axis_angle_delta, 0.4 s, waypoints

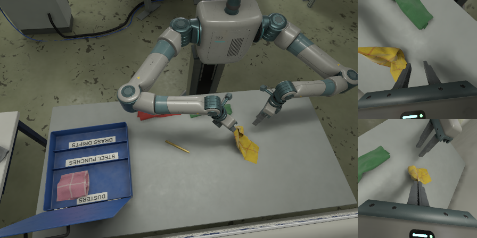R 530 -26 1069, 7 54 -84, 82 46 36, 2. L 461 147 995, 6 -17 -98, -75 64 -16, 43. Base. Camera 939 -376 2045, -45 8 -89, 12 99 4

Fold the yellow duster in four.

right position: -0.6 -0.3 3.7; rotation: -0.29 0.53 -0.80 17.0; gripper: 0.0
left position: 0.7 2.1 1.6; rotation: -0.38 0.33 0.86 19.7; gripper: 4.6
base: 0.0 0.0 0.0
